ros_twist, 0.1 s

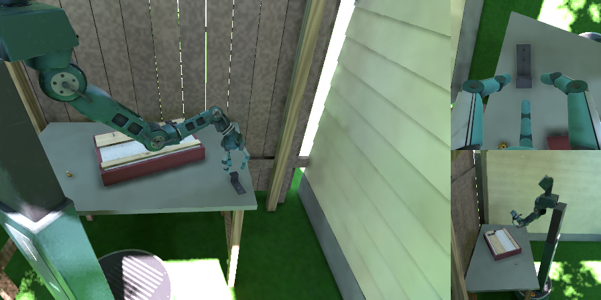R 497 -335 83, -17 -21 -96, -36 92 -14, 59, tips 0 -37 153, 33 19 152, -33 19 152. Base. Camera -319 -678 819, 73 35 -59, 46 -89 5

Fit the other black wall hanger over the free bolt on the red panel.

twist: {linear: {x: -0.003, y: -0.027, z: -0.119}, angular: {x: 0.00, y: 0.00, z: 0.00}}
gripper: {position: 0.059}
thumb: {thumb_x: 0.000, thumb_y: 0.000, thumb_z: 0.000}
index: {index_x: 0.000, index_y: 0.000, index_z: 0.000}
middle: {middle_x: 0.000, middle_y: 0.000, middle_z: 0.000}
cmd_vel: {linear: {x: 0.000, y: 0.000}, angular: {z: 0.00}}
